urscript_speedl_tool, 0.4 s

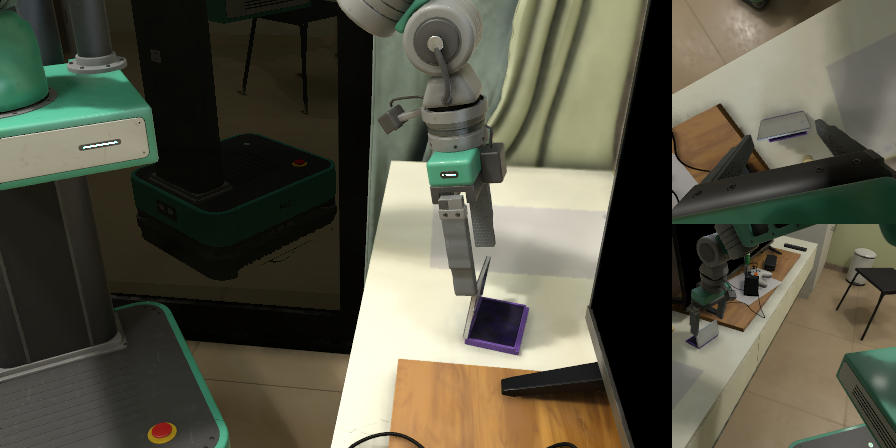R 158 412 688, 19 98 -7, 36 0 93, 104. Camera 500, -1 47 88, 100 1 0

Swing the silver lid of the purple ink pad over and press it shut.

speedl(in_tool([0.006, -0.001, 0.008, 0.00, -0.35, 0.00]), a=5)
rq_move(102)
